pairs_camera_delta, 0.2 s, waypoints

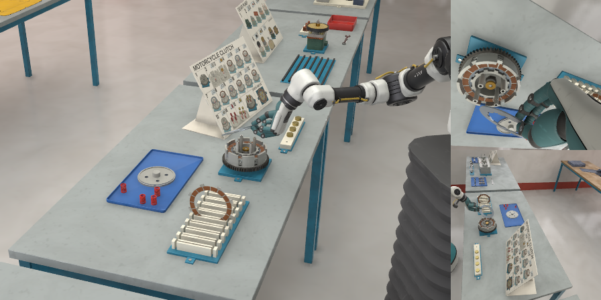R 98 -78 1994, -86 11 49, 16 99 5, 0, tips 14 40 124, 23 52 125, 5 52 125, -10 43 56, -22 42 50. Base. Camera 1054, 1 -88 -47

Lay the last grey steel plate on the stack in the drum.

position x=+30 y=+6 z=+47 rotation rx=+15.5 ry=-8.1 rz=-2.8 grip=+1 thumb thumb_x=+1 thumb_y=+18 thumb_z=-7 index index_x=-2 index_y=-8 index_z=-3 middle middle_x=+0 middle_y=-8 middle_z=-4 ring ring_x=+0 ring_y=+0 ring_z=+0 little little_x=+0 little_y=+0 little_z=+0 | base forward=+0 left=+1 turn_left=+0.0
